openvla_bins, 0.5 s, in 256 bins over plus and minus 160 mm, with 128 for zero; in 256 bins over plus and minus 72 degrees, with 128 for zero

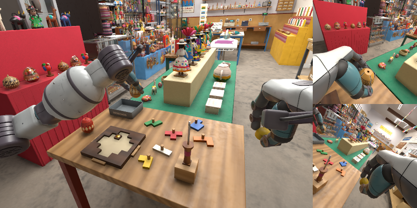R 230 58 352, 12 67 73, 18 -74 65, 18, tips 21 38 153, 33 77 154, 8 77 154. L -97 -71 749, 44 49 75, 71 32 -62, 50, tips 22 -20 153, 34 -90 155, 9 -91 154. Base. Camera 470, -4 -89 -46

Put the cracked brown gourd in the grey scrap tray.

128 128 128 128 128 128 7 128 128 128 128 128 128 128 128 128 88 133 209 136 104 108 75 128 128 128 128 128 128 128 128 128 128 128 128
